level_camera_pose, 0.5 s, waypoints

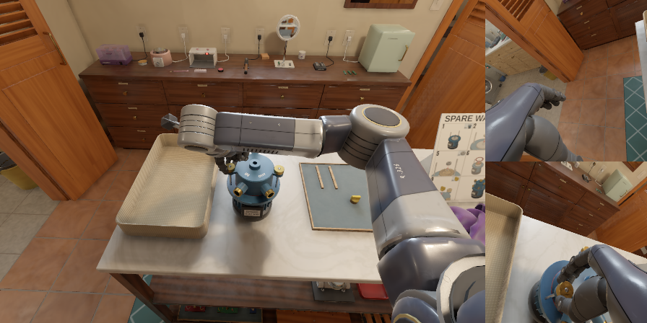R -36 434 423, -1 100 3, 47 -2 88, 18, tips 12 30 124, 23 59 125, 7 66 126, -10 43 56, -22 42 51. L -491 331 180, 0 100 0, 53 0 -85, 96, tips 15 12 123, 21 -106 124, 4 -106 125, -13 -107 122, -28 -104 102. Base. Head -12 45. Camera 638, 1 70 71, 100 -1 0
R491608356499600503547498588018t500500500i500500500m500500500r500500500l500500500 L377583295500600500553500415096t500500500i500500500m500500500r500500500l500500500 B500500500 E500500

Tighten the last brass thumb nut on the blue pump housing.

R491608356499600502547499588003t511526491i499491497m498482492l501499501 E499500
